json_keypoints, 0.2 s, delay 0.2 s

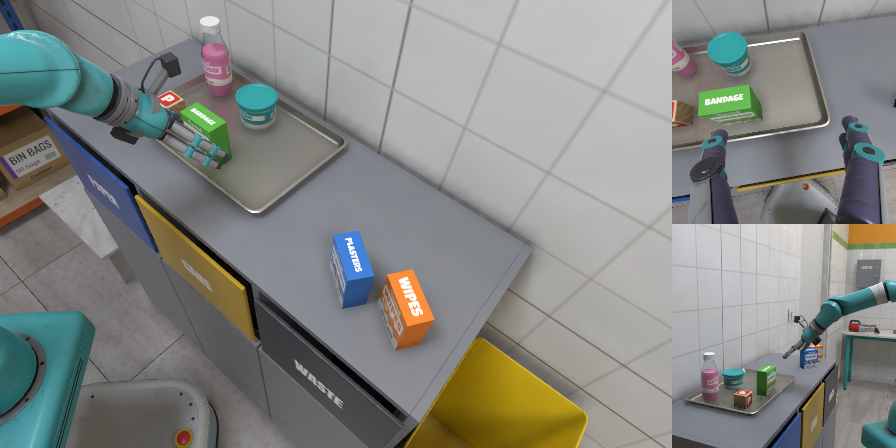R 344 -303 145, 39 -52 -76, -79 -62 1, 106, tips 0 -64 122, 10 62 123, -10 63 123. Camera -171 -442 599, 59 -12 -80, -9 -99 8
{"arm": {"points": [296.8, -240.7, 236.3, 393.8, -264.2, 144.6, 294.5, -341.7, 145.9], "thumb": [0.0, -63.8, 122.1], "index": [9.7, 62.5, 123.2], "middle": [-9.7, 62.6, 123.0]}}

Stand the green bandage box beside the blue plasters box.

{"arm": {"points": [355.3, -203.9, 230.1, 454.4, -213.8, 138.1, 365.3, -302.9, 138.0], "thumb": [0.0, -63.7, 122.1], "index": [9.7, 63.1, 123.4], "middle": [-9.7, 62.2, 122.9]}}
